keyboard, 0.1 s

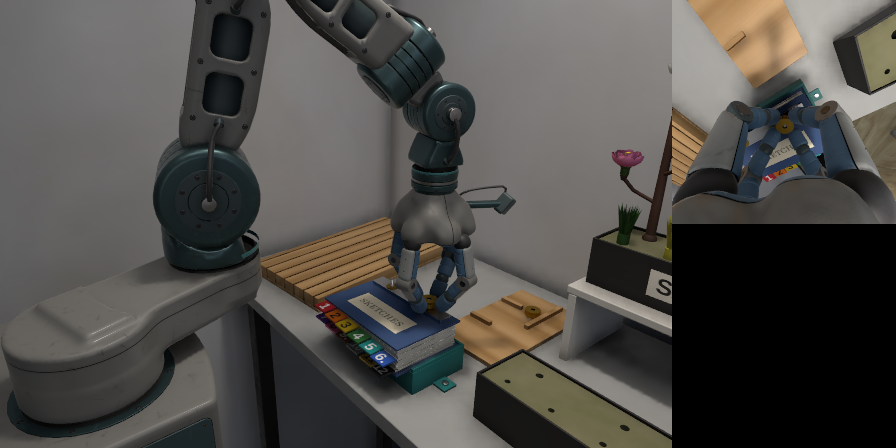R 123 365 646, 0 100 1, -68 1 -74, 23, tips 0 -20 157, 22 0 158, 0 22 157, -20 0 157. Base. Camera 471, -1 37 93, 100 2 0

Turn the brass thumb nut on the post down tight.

> q12 z5
